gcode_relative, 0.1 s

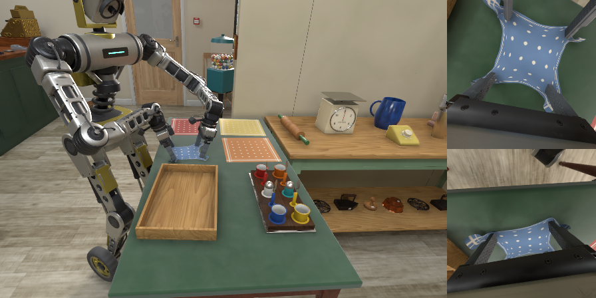R 287 73 16, 27 24 -93, -67 75 0, 107. L 383 151 15, -23 -22 -95, -68 73 0, 105. Base. Camera 909 -700 543, -38 80 -46, 89 45 4

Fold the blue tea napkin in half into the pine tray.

T1 G91 G1 X-4.1 Y3.4 Z0.0 A0.0 B0.0 C0.0 S108.6
T2 G91 G1 X0.0 Y0.0 Z0.0 A0.0 B0.0 C0.0 S106.1
M100 (base) 0.1 -0.3 0.0
